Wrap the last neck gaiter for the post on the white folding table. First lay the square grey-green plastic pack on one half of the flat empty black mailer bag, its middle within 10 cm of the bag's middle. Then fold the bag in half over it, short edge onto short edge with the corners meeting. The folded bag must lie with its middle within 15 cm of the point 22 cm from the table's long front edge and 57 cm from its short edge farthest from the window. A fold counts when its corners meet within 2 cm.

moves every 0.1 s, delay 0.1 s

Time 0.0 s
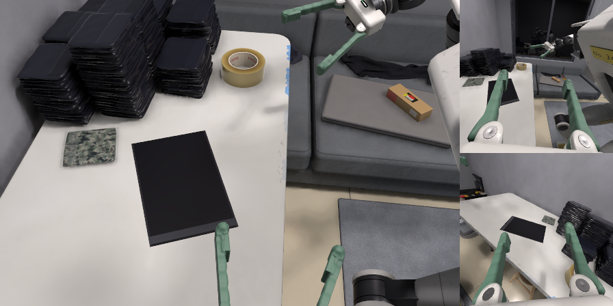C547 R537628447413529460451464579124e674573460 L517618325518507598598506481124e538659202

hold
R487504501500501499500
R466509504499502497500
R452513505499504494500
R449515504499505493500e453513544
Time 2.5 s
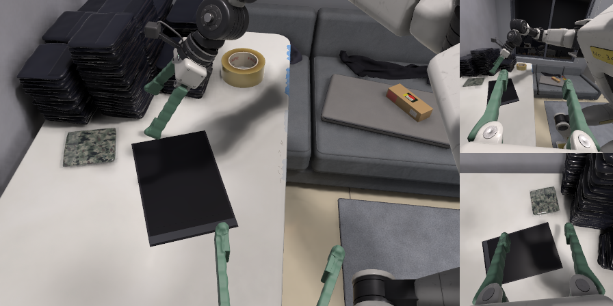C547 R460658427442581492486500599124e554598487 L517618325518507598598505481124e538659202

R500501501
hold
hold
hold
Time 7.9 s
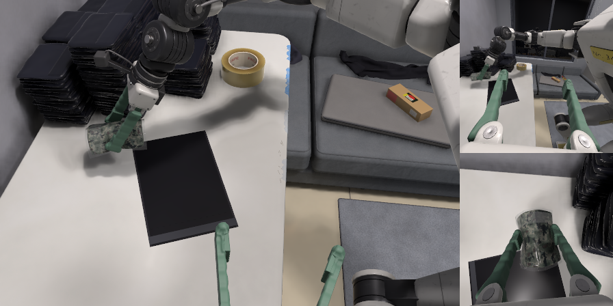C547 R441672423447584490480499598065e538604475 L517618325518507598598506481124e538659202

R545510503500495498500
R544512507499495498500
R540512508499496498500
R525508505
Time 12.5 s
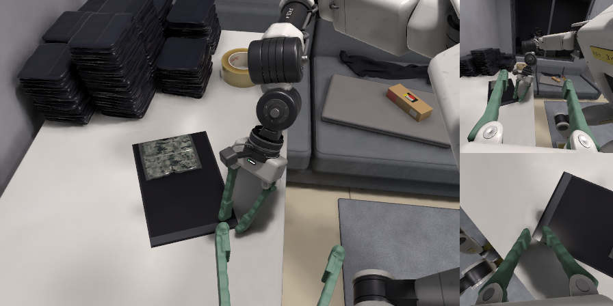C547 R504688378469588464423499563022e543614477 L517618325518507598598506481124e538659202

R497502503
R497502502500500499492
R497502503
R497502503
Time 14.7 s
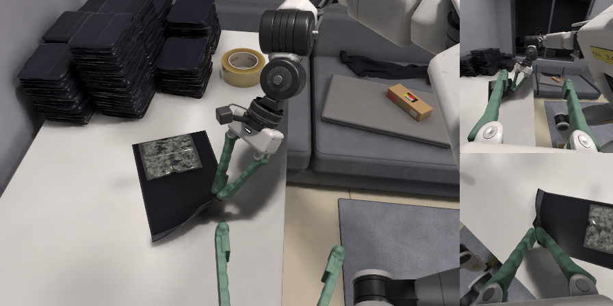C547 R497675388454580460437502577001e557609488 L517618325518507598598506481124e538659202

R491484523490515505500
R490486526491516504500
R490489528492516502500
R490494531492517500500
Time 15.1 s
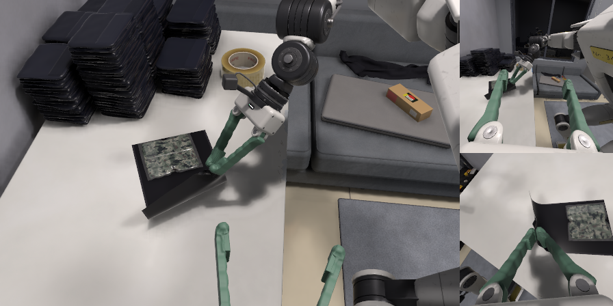C547 R493667398440570462456510589001e574607494 L517618325518507598598506481124e538659202

R489498533493517499500
R489500534494517498500
R488502535494517496500
R489505534493517495500
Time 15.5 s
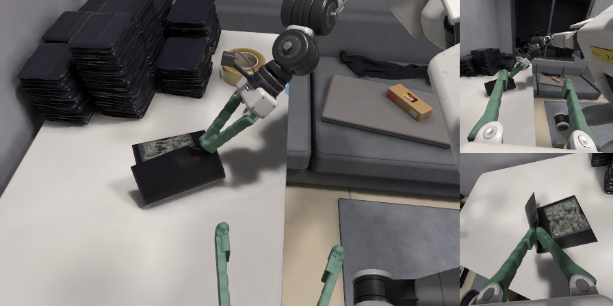C547 R489666412432568471480520596001e584604497 L517618325518507598598506481124e538659202

R490508535493516493500
R491512534493515491500
R492516534493514490500
R493518532494513490500e498498500
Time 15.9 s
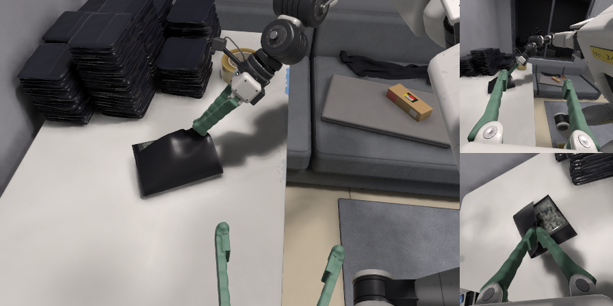C547 R484669427434572480505531595001e587603497 L517618325518507598598506481124e538659202

R494520530494512490500e495498499
R495522522496508492500
R497524514498505494500
R498523508499503496500
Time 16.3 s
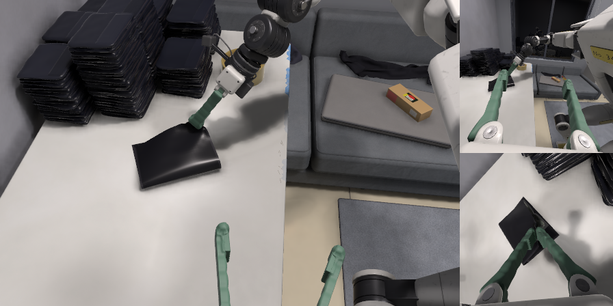C547 R482678440441579483525538589001e586603497 L517618325518507598598505481124e538659202

R499521505499501497500
R499512502
hold
R500500500
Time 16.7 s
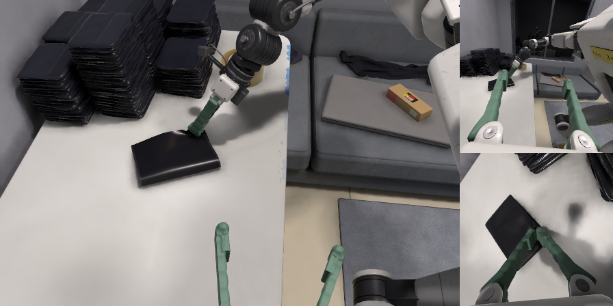C547 R481686442445582483529538588001e584605497 L517618325518507598598506481124e538659202

hold
hold
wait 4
R501500502500500499511
R501501504500500499517
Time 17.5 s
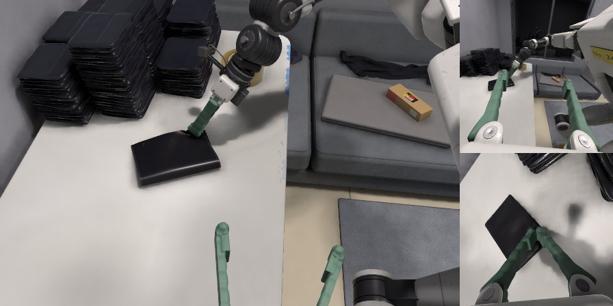C547 R481686442445582483529538588001e584605497 L517618325518507598598506481124e538659202

R501501505500501500500
R502499504501500500500
R502492504505497497500
R501484503509494494497
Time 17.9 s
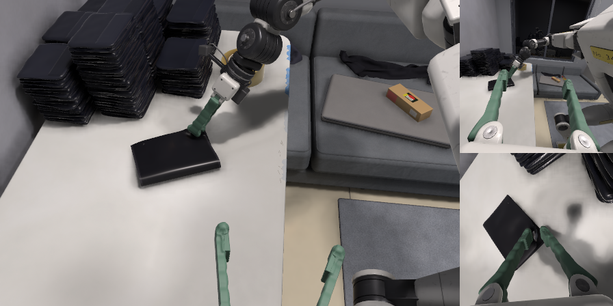C547 R482686444446583484529536589018e585605497 L517618325518507598598506481124e538659202

R500485500511493493500
R500489498512493492492
R499494494512493492500
R497499491512493492497e458497486
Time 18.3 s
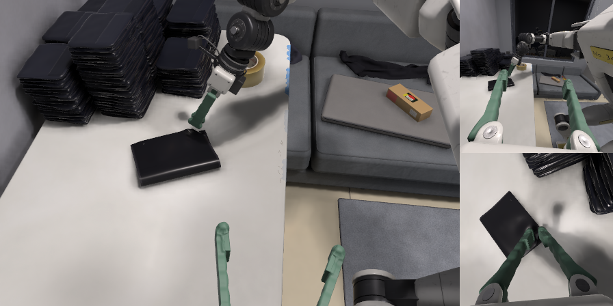C547 R482680444456589493522519596010e575604495 L517618325518507598598506481124e538659202

R497502490512493492500e456493483
R497501490511493493500e459489482
R499501494507496495500
R500500498503499498500
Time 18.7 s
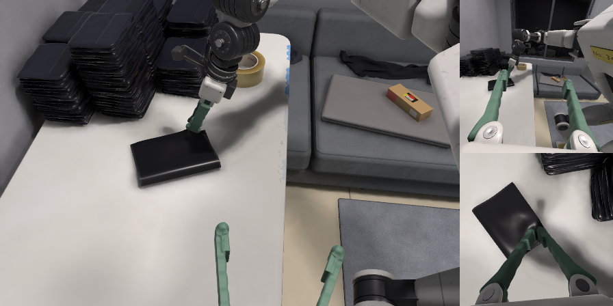C547 R481680440465594503513502599005e558601489 L517618325518507598598505481124e538659202

hold
hold
R499499493e493495496
R500500487501500500500e488491494
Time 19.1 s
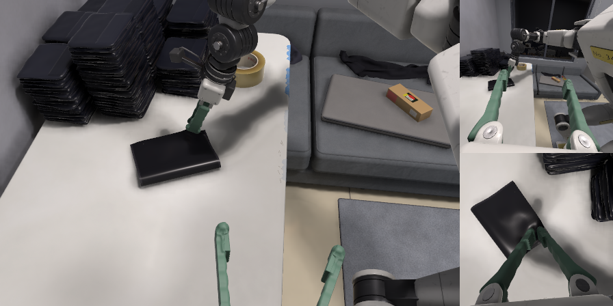C547 R481680439466594504513500599005e555601487 L517618325518507598598506481124e538659202

R500504488e489493494
R500509492e493497496
R500514497e497498498
R500518500e499500499
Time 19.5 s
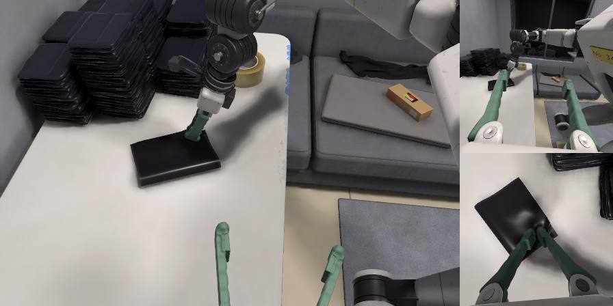C547 R481683435466594505513499599005e551598485 L517618325518507598598505481124e538659202

R500516500e500499500
R501511501500500500509e500498500
R500504503e502498502
R501501505500500500518
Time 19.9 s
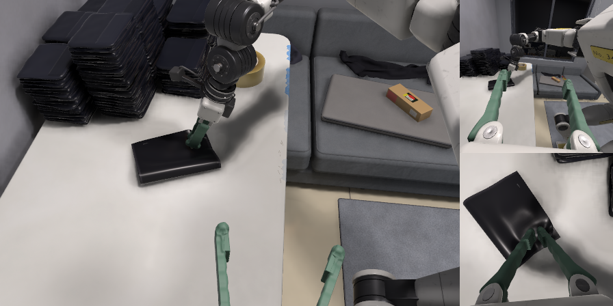C547 R481688435466594506513499599005e551597485 L517618325518507598598505481124e538659202

R501501505
R501501505500500500512
R501501506
R501501506500500500512
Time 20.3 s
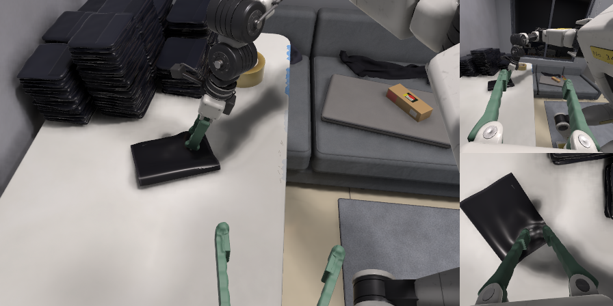C547 R481688437466594505514499599032e552597486 L517618325518507598598506481124e538659202

R501501506
R501501505500500499511
R501501505
R501501505
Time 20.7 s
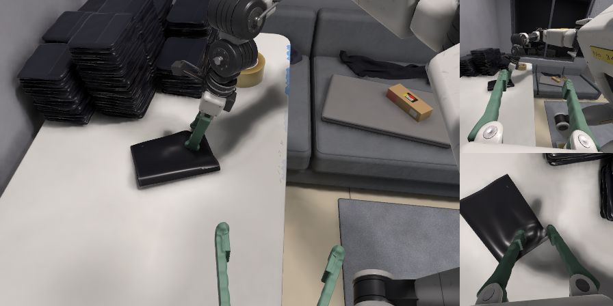C547 R481688439466594505513499599050e554597487 L517618325518507598598506481124e538659202

R501501504500500500500
hold
hold
hold
R500488500
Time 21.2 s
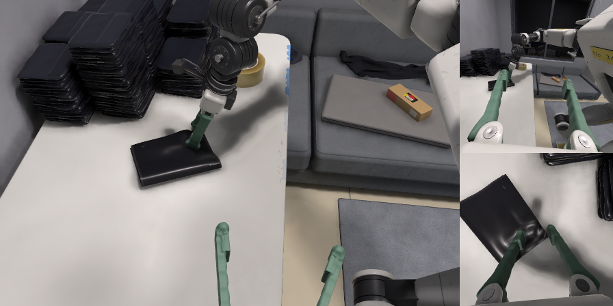C547 R482688441466594505513500599050e556597488 L517618325518507598598506481124e538659202

R501475500500500501512
R504466500501500503500e507483503
R508464500501500504531e511477505
R512462499501500506500e517480508
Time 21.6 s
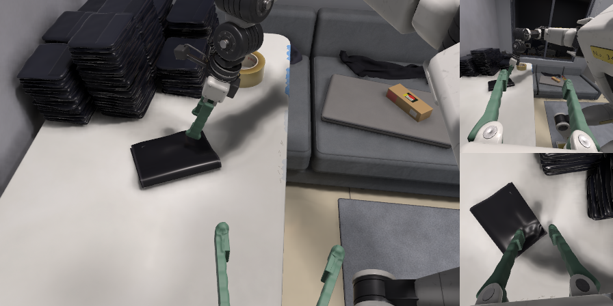C547 R483675441462592506513500599069e559590489 L517618325518507598598506481124e538659202

R515462499501500507530e520484508
R515460499500501508500
R515463499500501508500
R509478499
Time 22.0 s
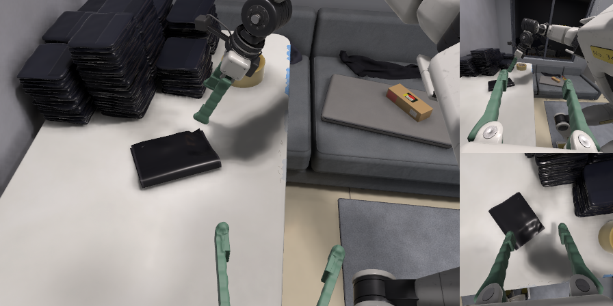C547 R489660440453588506514500599099e566586492 L517618325518507598598506481124e538659202

R502493500501500501500
hold
hold
hold
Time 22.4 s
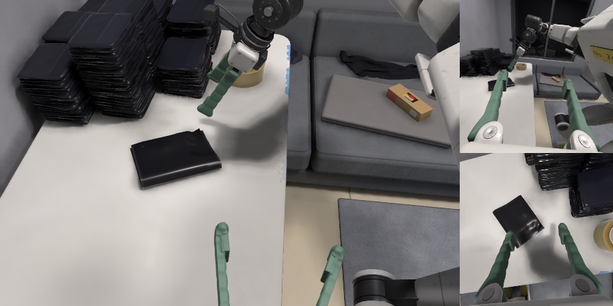C547 R491656440450586507514500599099e569584493 L517618325518507598598505481124e538659202

R497509500498503495460
R493518501497506490460e480495492
R491522501497507489460e477491490
R491521501497507489500e478489489
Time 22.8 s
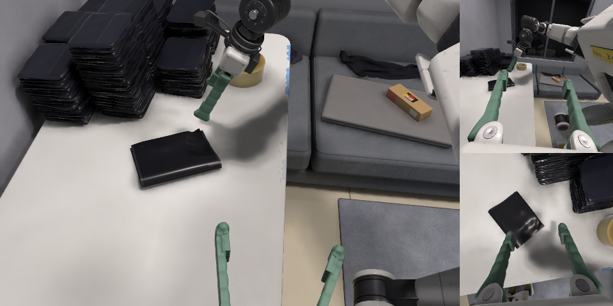C547 R489661440459591507520501598095e565584491 L517618325518507598598505481124e538659202

R492521502497507489460e477492488
R492521502497507490460e478495488
R492522502497507489460
R492521502497507489460e476500486
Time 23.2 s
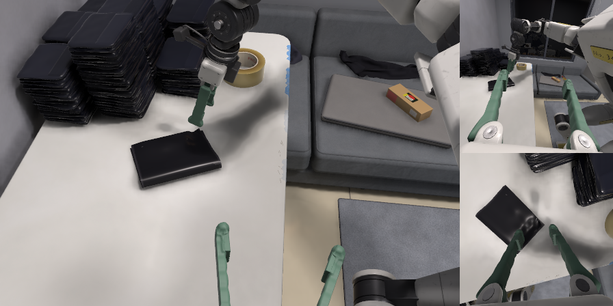C547 R485671441476597506531502595055e555580486 L517618325518507598598506481124e538659202

R493521502497507489460e477498485
R492520501497506491464e479500486
R495520501499504494500e485506490
R499520501500501498500e492509496
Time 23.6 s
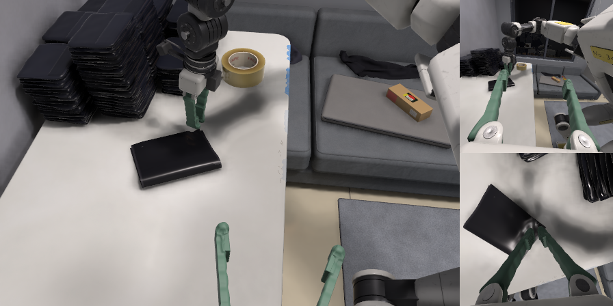C547 R482680442491600503540500592001e545580480 L517618325518507598598506481124e538659202

R500518501e498509500
R501516502e501508502
R501512504e502504502
R502510504e502504502
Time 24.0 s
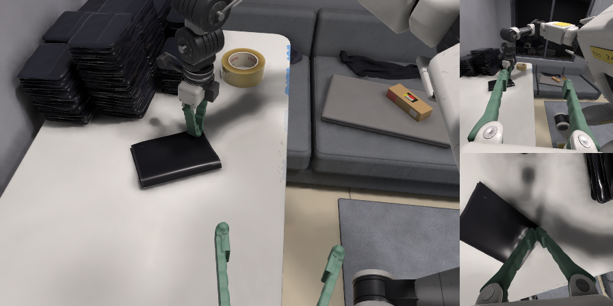C547 R482688443492600503540500592000e542584479 L517618325518507598598506481124e538659202

R501506503
hold
hold
R500501500
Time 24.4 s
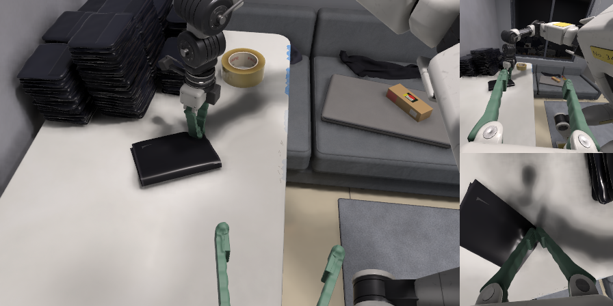C547 R482690444492600503540500592000e543585479 L517618325518507598598505481124e538659202

hold
hold
hold
R501486500500500500510
R502472500500499502526
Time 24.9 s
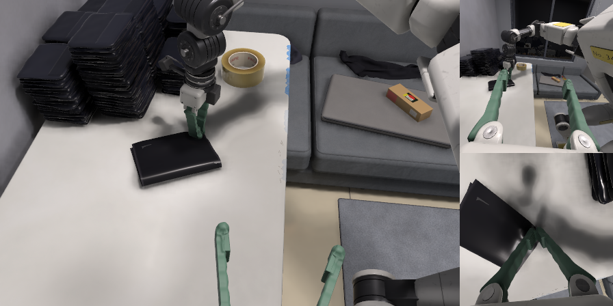C547 R483689444492600503540500592000e543585479 L517618325518507598598506481124e538659202

R504465498502496506500
R507466497503494510540
R508468496503492513540
R509470496504491514540
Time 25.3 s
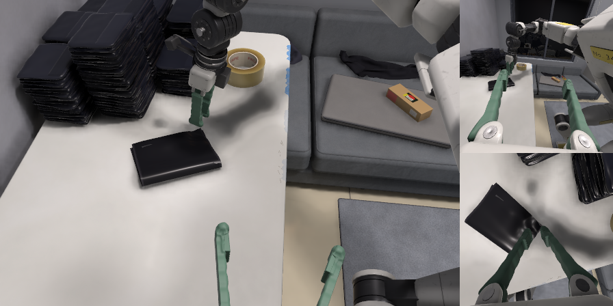C547 R485673442478597506532502595034e553580485 L517618325518507598598506481124e538659202

R509472496504491513540e527494513
R509472496504491513540e527495512
R509472496504491514537e528496511
R509474496503492513500e527499510
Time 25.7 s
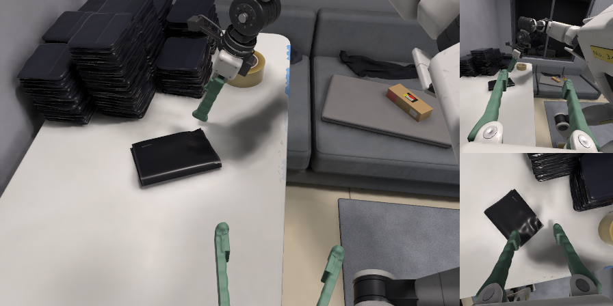C547 R489662441459591508520501598084e562578489 L517618325518507598598505481124e538659202

R505484497502495507500e517501507
R501494499e505503503
R500500500500500500500e500501500
hold
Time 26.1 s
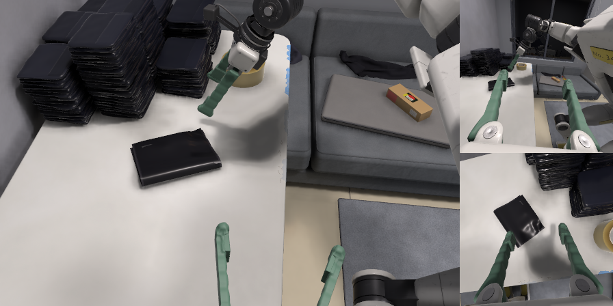C547 R491656440451587507514500599100e570578492 L517618325518507598598506481124e538659202

hold
hold
hold
hold
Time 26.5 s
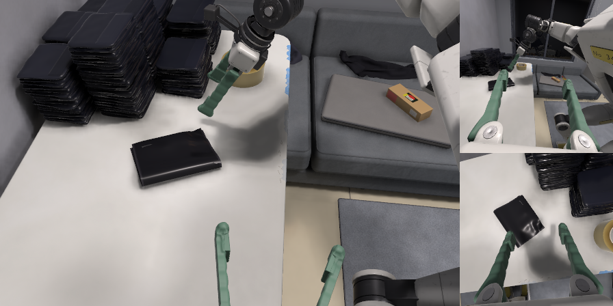C547 R491656440450587507514500599100e570578492 L517618325518507598598505481124e538659202

hold
hold
hold
hold
